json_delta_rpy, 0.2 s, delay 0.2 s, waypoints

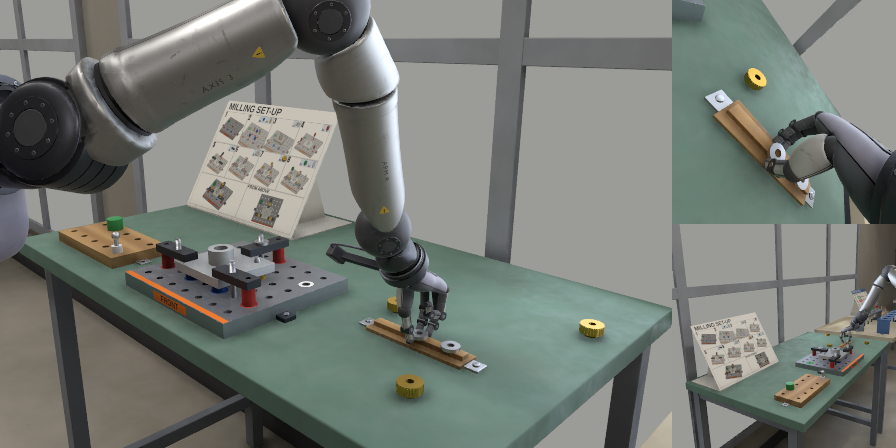R 366 -478 21, 0 0 -100, 87 -50 0, 19, tips 13 21 105, 20 53 105, 5 54 106, -8 34 51. Base. Camera -459 -578 421, 93 25 -28, 26 -97 0

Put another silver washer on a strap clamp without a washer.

{"arm": {"position": {"x": 1.8, "y": 6.7, "z": 47.9}, "grip": 0.06, "thumb": {"thumb_x": 0.1, "thumb_y": 7.3, "thumb_z": -1.3}, "index": {"index_x": -0.4, "index_y": -4.0, "index_z": -0.9}, "middle": {"middle_x": -0.1, "middle_y": -4.3, "middle_z": -1.2}, "ring": {"ring_x": 0.0, "ring_y": 0.0, "ring_z": -2.0}}, "base": {"forward": 0.4, "left": 0.2, "turn_left": 0.0}}
